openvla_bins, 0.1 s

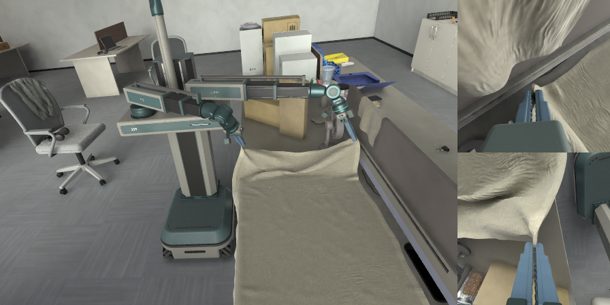R 67 -43 1335, 38 50 78, -88 -5 46, 3. L 579 -66 1265, 46 88 13, -55 40 -74, 4. Camera 848, -10 -84 -53

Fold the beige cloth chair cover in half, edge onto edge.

126 123 125 137 136 125 0 127 122 126 119 132 122 13
